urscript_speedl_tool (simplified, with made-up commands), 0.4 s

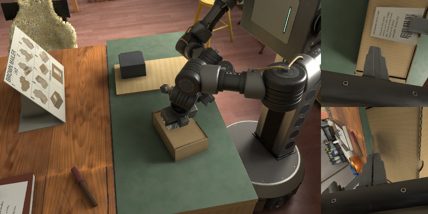R 49 791 824, -77 54 -33, 50 84 22, 0. L 19 788 743, -14 94 32, 91 0 40, 0. Base. Camera 1670, -3 69 73, 100 4 0

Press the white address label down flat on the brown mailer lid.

right: speedl(in_tool([0.000, 0.077, 0.023, 0.00, 0.00, 0.02]), a=5)
right: rq_move(253)
left: speedl(in_tool([0.113, 0.034, 0.090, 0.00, 0.00, 0.00]), a=5)
left: rq_move(254)
set_base([0.000, 0.000, 0.000])
